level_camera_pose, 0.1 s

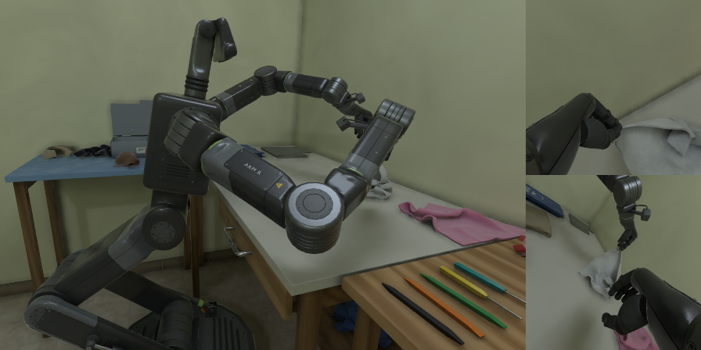R 308 183 814, 10 93 36, 24 -37 90, 32, tips 15 23 125, 21 70 125, 4 71 125, -12 71 122, -28 73 109. L 388 143 1123, 22 97 11, -86 25 -44, 0, tips 15 -43 123, 21 -49 125, 4 -50 125, -13 -47 122, -28 -49 110. Base. Camera 1139, 1 26 96, 100 -4 0
R577546453510593536524463590032t500500500i500500500m500500500r500500500l500500500 L597536531522597511414525456000t500500500i500500500m500500500r500500500l500500500 B500500500

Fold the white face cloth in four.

Rm500500501 L594528530529595514415533460000t505471484i498518492m501510495
